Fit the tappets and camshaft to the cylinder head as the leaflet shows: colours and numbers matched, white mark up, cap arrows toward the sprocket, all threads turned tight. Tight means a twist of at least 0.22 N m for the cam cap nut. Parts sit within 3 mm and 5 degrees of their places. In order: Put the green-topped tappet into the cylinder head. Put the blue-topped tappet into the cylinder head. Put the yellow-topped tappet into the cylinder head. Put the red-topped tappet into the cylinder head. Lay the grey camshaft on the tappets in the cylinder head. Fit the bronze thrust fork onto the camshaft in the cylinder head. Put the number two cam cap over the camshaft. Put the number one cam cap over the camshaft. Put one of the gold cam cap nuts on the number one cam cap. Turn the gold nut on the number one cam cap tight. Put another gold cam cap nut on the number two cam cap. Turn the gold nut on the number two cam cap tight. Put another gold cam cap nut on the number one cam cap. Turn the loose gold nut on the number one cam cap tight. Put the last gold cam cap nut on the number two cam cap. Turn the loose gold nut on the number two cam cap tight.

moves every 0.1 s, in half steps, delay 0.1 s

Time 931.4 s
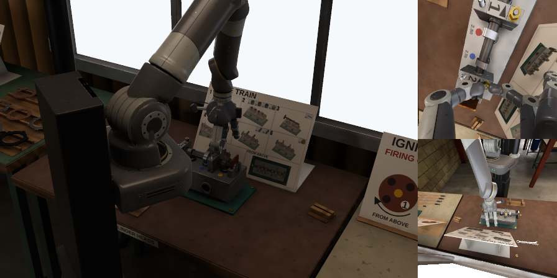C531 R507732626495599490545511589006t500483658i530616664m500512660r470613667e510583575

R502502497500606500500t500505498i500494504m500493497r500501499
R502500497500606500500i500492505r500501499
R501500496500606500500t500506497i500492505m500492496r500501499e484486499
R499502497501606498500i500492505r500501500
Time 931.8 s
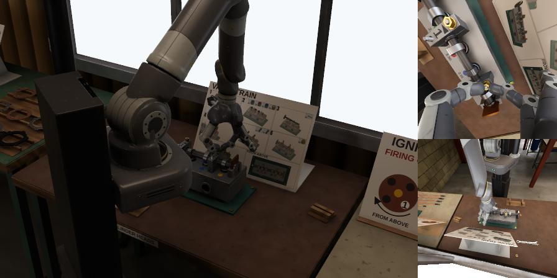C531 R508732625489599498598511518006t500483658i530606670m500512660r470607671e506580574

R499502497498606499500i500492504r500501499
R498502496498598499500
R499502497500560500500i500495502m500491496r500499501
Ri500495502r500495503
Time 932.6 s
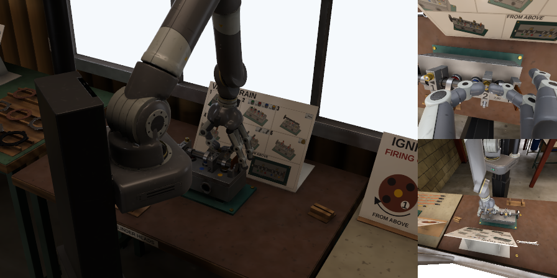C531 R508732625491599505587511452006t500483658i530595676m500512660r470604673e500577576

R498502499500494500500t500499500m500501500
R499502502498454499500t500498500m500502500
R498502503500412500500t500496500m500504500e532516493
R498500503500392500500t500496500m500504500
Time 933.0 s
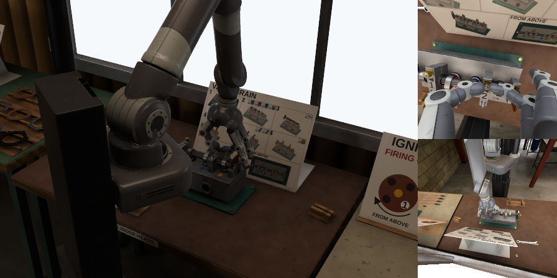C531 R507732625490599502598510483010t500481658i530596676m500515660r470604672e503579575

R501500503500388500500t500498500
R498500503500388500500i500504498m500503500r500503498
R499500502499388502500i500516491m500502500r500511492
R501500503499388502500i500517490r500513491
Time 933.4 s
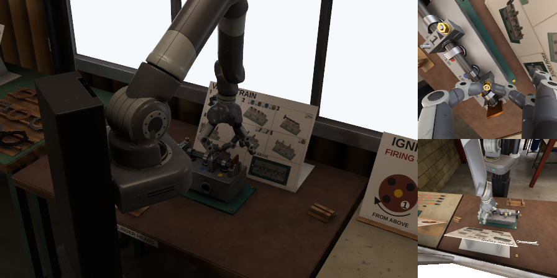C531 R507732626491599495583510555015t500479658i530598675m500517660r470606671e509582574

R500500500500388500500i500516490r500514490e516514501
R497500501500388500500i500514489r500510492
R497500501500396500500i500511491r500507494
R497500501498436499500i500508494
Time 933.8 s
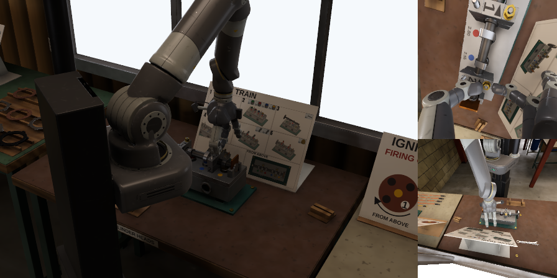C531 R507733626498599490512511599016t500479658i530618662m500518660r470621660e511584574

hold
hold
hold
R500500500502496501500t500505500m500495500
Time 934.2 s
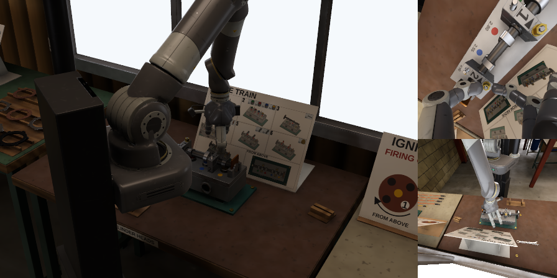C531 R507732626501599489494511599016t500479658i530624657m500518660r470624658e511584575

R502500501502490501500
R502500501500496500500t500505500m500495500
R500500500501504498500t500499500m500495500
R499500502501506498500m500495500
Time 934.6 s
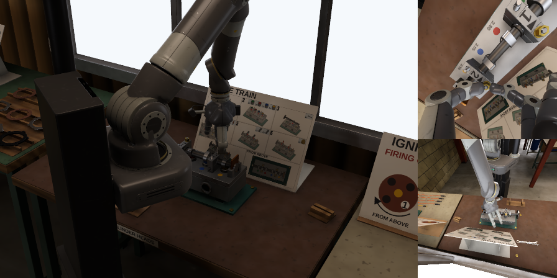C531 R507732626501599489491511599007t500483658i530624657m500513660r470624658e511584574

R499500502500506500500t500500499m500499500
R500500500499508502500t500503498i500499501m500498498r500499501
R501500498500518500500t500504498i500496504m500497497r500496503
R503500499500554500500t500505499i500494505m500496498r500495505
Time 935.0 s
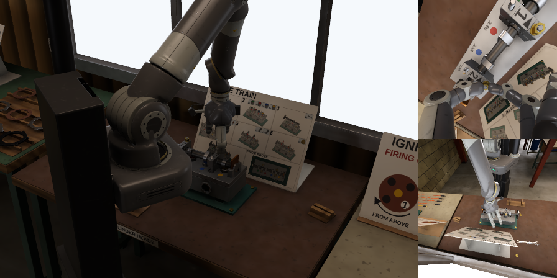C531 R507732626500599489497511599006t500482658i530624658m500511660r470624658e511584575

R503500499500590500500i500493505m500495498r500493505e501498498
R504502498500606500500t500505498i500493505m500494497r500492506
R504502498500608500500i500492506r500492506
R502502497500608500500t500505497i500492505m500492496r500492505
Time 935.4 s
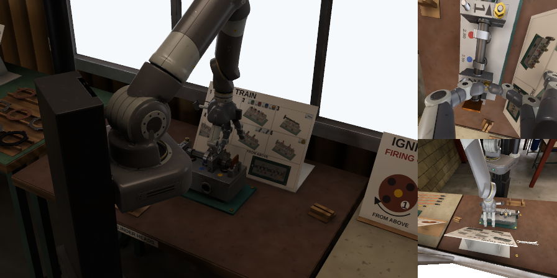C531 R507732626493599492568511573006t500483658i530614665m500512660r470614665e510583574

R502502497500608500500t500506497i500492505r500492505
R501502496500608500500i500492505r500492505
R501502496500608500500i500492505r500492505
R499502497500606500500i500492505r500492505
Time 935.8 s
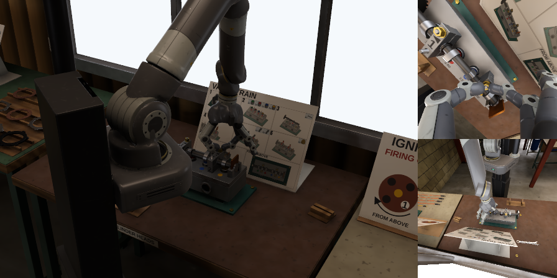C531 R508732625489599500599511498006t500483658i530605671m500512660r470604672e505579574

R498502496498600499500i500492504r500492504e469486506
R499502497498562499500
hold
Ri500497501r500497501
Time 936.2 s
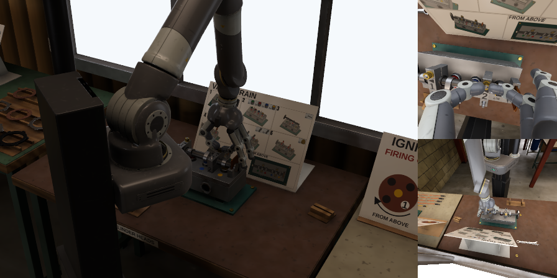C531 R508732625491599505587511452006t500483658i530597675m500512660r470597675e501577575

R500502500500498500500
Rt500504498m500494497r500499500
R500502500500500500500t500501499i500501500m500498499r500501500
R500502500500494500500t500499500i500502499m500501500
R499502502500454500500t500498500m500502500
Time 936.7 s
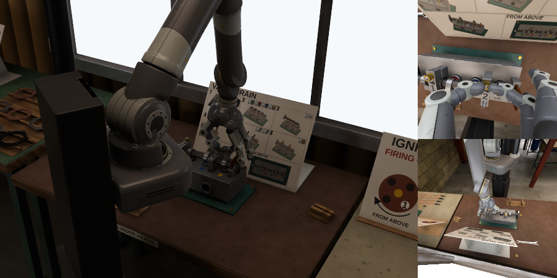C531 R508732625491599505587511452006t500483658i530596676m500512660r470596676e501577575

R498500503500412500500t500496500m500504500
R498500503500392500500t500496500m500504500
R499500502500388500500t500498500
R499500502500388500500i500509495m500503500r500510495
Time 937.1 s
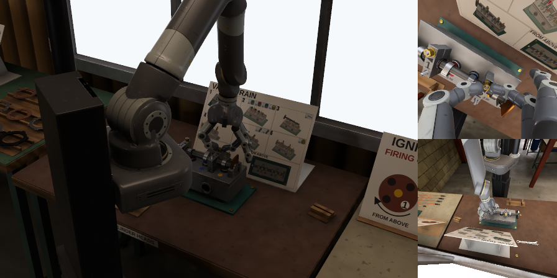C531 R507732625490599498596510526014t500479658i530597675m500516660r470596676e507581574

R499500502500388500500i500518490r500517490
R501500503498388499500i500520488r500517490
R499500502498388499500i500517488r500516489e515514503
R497500501500388500500t500501500i500511491r500513490
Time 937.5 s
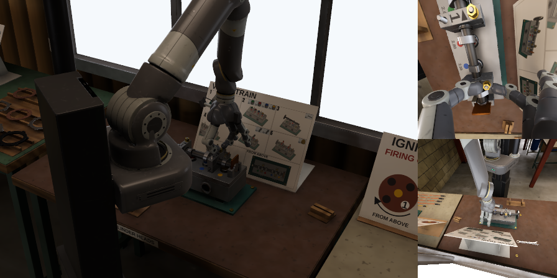C531 R507732626495599491552510585016t500479658i530615665m500518660r470613667e511584574

R498500499500396500500i500507494r500509492
R497500501500436500500i500504497r500506495
hold
R500500500498498499500i500501499
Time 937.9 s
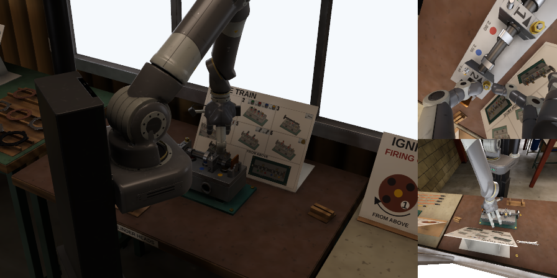C531 R507732626500599490493510599015t500480658i530624657m500518660r470625657e512584574

R501500498
R500500500500502500500
Rt500504500m500496500
R500500500500508500500t500505500m500495500
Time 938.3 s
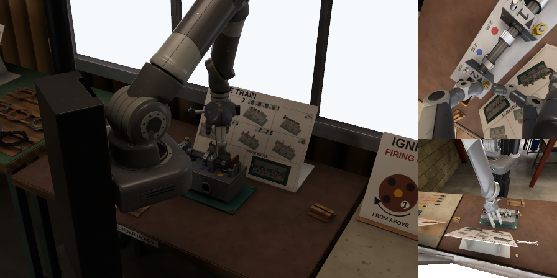C531 R507732626501599489494511599015t500480658i530624657m500518660r470625657e512584574

R500500500500514500500
Rt500499500m500495500
R501502503500500500500m500495500
Rm500495500
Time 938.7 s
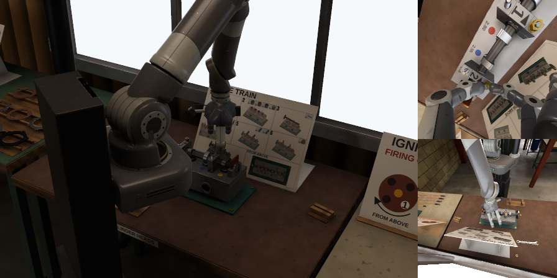C531 R507732626500599489500511599007t500482658i530624657m500512660r470625657e511584574

R500500500500502500500t500502499m500499499
R501500498500508500500t500504498i500496503m500497498r500498502
R501502498500518500500i500495505r500495504
R501502498500552500500t500505499i500494505m500496498r500494505
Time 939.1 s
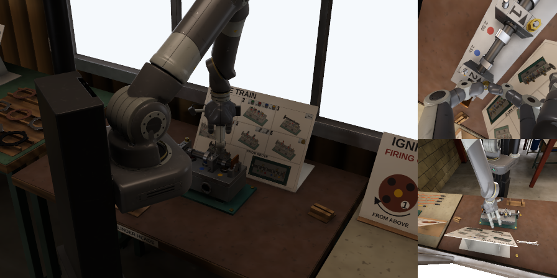C531 R507732626500599489504511599006t500482658i530623658m500511660r470624658e511584574

R503500499500588500500t500505498i500492506m500495497r500494505
R504500498500604500500i500492506m500494497r500492506
R502502497500604500500t500505497i500492506m500493496r500492506
R502502497500604500500t500506497i500492505m500492496r500492506e493490496
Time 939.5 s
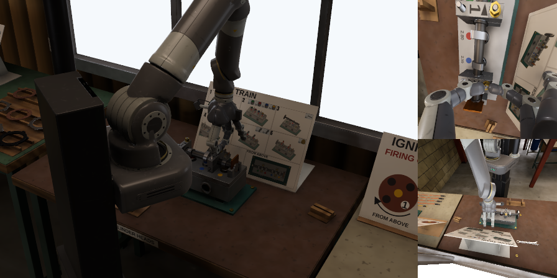C531 R507732626493599492564511576006t500483658i530614665m500512660r470615665e509583574

R502502497500604500500i500492505r500492505
R501502496501604498500i500492505m500491496r500493505
R501502496501604498500i500492505r500495503
R498502496500604500500i500492505r500495503
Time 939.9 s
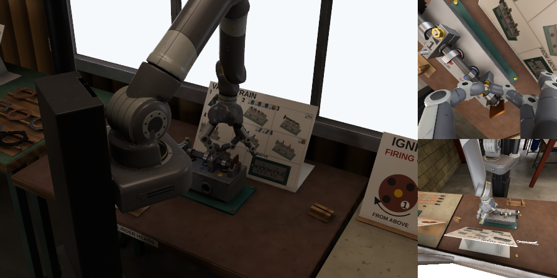C531 R508732625490599499599510507006t500483658i530605671m500512660r470607671e505579574

R498502496500598500500i500494503r500499501
R499502497500560500500r500498501
R498502499r500499500
Ri500498501r500502499
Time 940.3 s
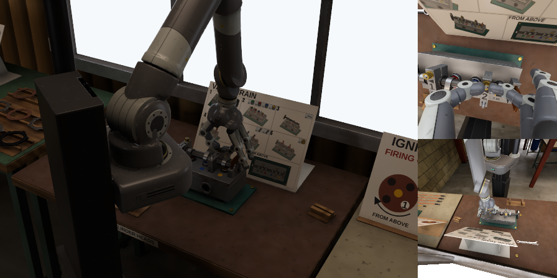C531 R508732625491599506587511452006t500483658i530597675m500512660r470603673e501577575

Ri500497501r500499500
Rt500504498i500498501m500493497r500497501
R498502499500500500500t500501499i500501500m500498499r500497501
R498502499500496500500t500499500i500502499m500501500r500501500
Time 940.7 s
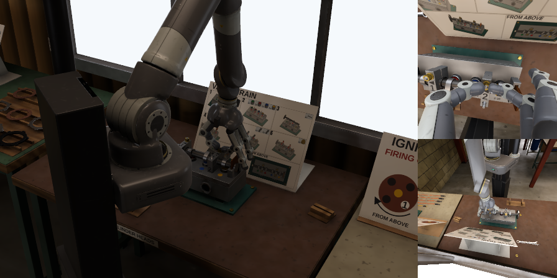C531 R508732625491599506587511452006t500483658i530596676m500512660r470601674e501577575

R497502501500456500500t500498500m500502500
R498502503500410500500t500496500m500504500e534516492
R499500504500390500500m500503500r500499500
R501500503498388499500t500498500m500503500
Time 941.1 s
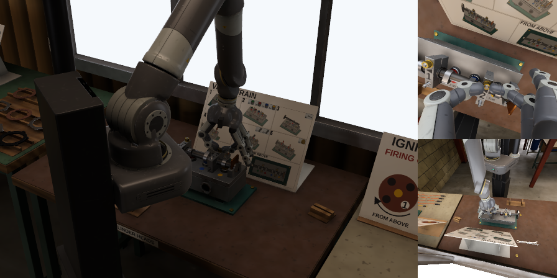C531 R507733625490599500599510505012t500480658i530597675m500515660r470602674e506580574

R499500502498388499500i500502499r500501499
R498500503499388502500i500514492m500502500r500512492
R499500502499388502500i500519489r500515490
R500500500500388500500t500501500i500519488r500515490e516514498
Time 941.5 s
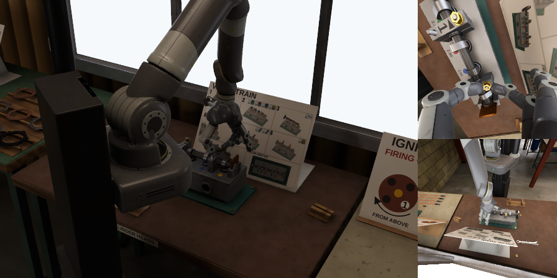C531 R507733626492599493569511572015t500479658i530604672m500517660r470608670e510583574

R497500501501390498500i500515489r500512490
R497500501498398499500i500509492r500508493
R498500499498436499500i500506495r500506495
R499500502500478500500
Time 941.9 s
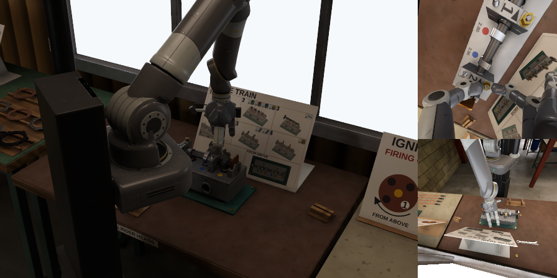C531 R507733626501599490495510599015t500480658i530623659m500518660r470623658e512585574

hold
hold
R500500500500500500500t500504500m500496500
Rt500505500m500495500
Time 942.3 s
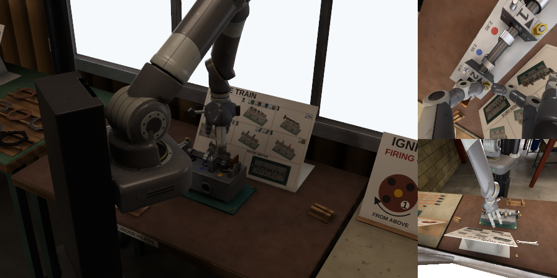C531 R507733626501599490493510599012t500481658i530624657m500516660r470625657e512585574

Ri500500499m500495500
R500500500500502500500t500499500m500495500
Ri500501499m500495500
R502500501500506500500t500503498i500501500m500495497
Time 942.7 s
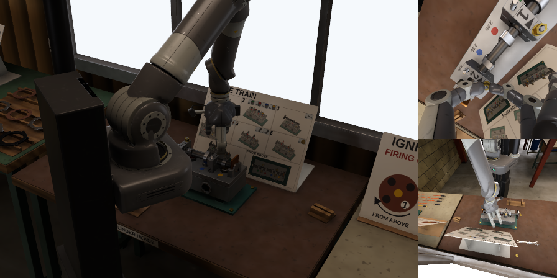C531 R507733626501599490494510599007t500482658i530624657m500512660r470625657e512585574

R501500498500528500500i500498502m500497497r500498502
R501500498500546500500t500505498i500495504m500497498r500497502
R501502498500534500500t500505498i500497503m500495498r500497503
R500502500500512500500i500501499m500494497r500498502
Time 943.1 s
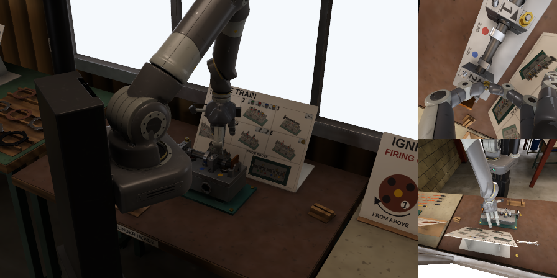C531 R507733626498599490518510598006t500483658i530618663m500512660r470622659e511584574

Rt500505498i500502498m500493497r500495504
Rm500492496r500497502
R500502500500500500500
R500502500500502500500t500506497i500503498m500491495r500503498
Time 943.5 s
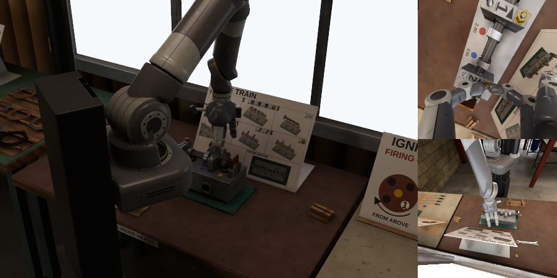C531 R507733626498599490519511598006t500483658i530615665m500512660r470614666e511584574

R500502500500504500500
R500502500500506500500t500507496i500503498m500489494r500504497
R500502500500506500500
R500502500500504500500
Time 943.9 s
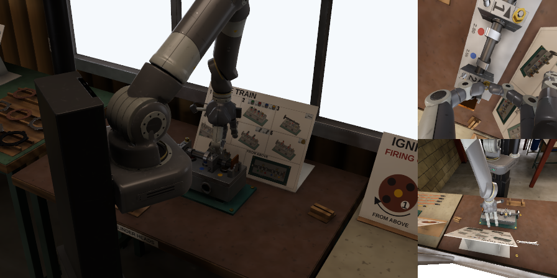C531 R507733626498599490523511597006t500483658i530618663m500512660r470617663e511584574

R500502500500504500500t500509496i500499500m500487493
R500502500500504500500t500509495r500499500
R500502500500504500500m500486492r500499501
R500502500500504500500t500510495i500503498m500485492
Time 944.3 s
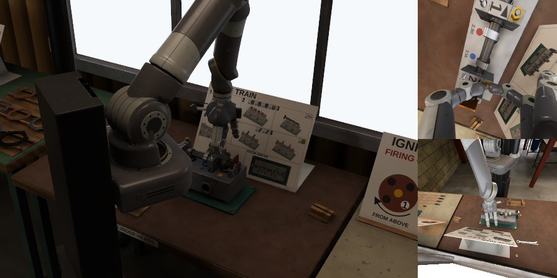C531 R507733626497599490526511596006t500483658i530612667m500512660r470617664e511584574

R500502500500504500500t500510494i500504497m500484491r500496503
R500502500500504500500t500511494r500498501
R500502500500504500500i500502499m500483490
R500502500500504500500
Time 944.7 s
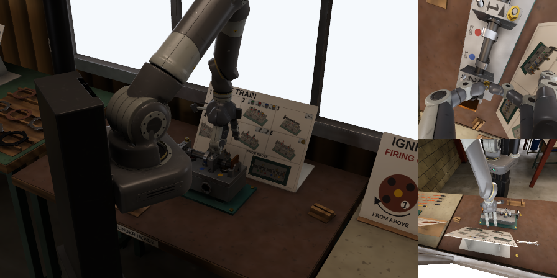C531 R507733626497599489529511595006t500483658i530614666m500512660r470611668e511584574

R500502500500504500500t500512493i500501499m500481489r500504497
R500502500500504500500i500499501m500481488
R500502500500504500500t500513493i500497502m500480488
R500502500502506501500
